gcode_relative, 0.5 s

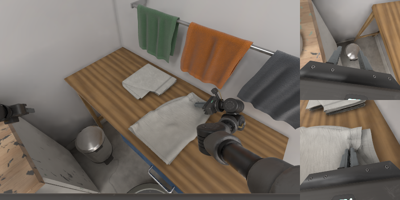R 616 -288 841, 51 57 -65, 75 -66 1, 5. L 483 606 959, 54 21 -82, 36 -93 0, 50. Base. Head 0 52. Camera 125 0 1518, 61 0 -79, 0 -100 0

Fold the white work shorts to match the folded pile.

T1 G91 G1 X-12.7 Y11.4 Z23.6 A-0.7 B1.3 C-0.9 S6.8
